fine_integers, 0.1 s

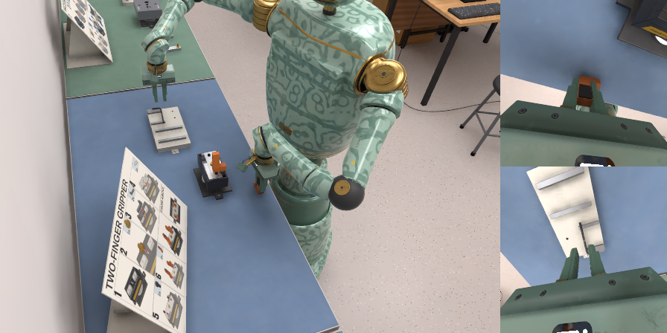R 381 -414 118, 1 0 -100, 92 -39 1, 20. L 302 72 33, 0 0 -100, -25 -97 -1, 19. Base. Camera 948 716 1040, -47 -52 -71, -78 62 7
38145,-41434,11785,26172,17326,173,1954,30217,7172,3262,-31121,3914,-22,1930,0,0,0

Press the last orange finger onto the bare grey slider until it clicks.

38151,-41425,11786,26167,17319,164,1954,30257,7155,3621,-31123,3912,-42,30,0,-12,1
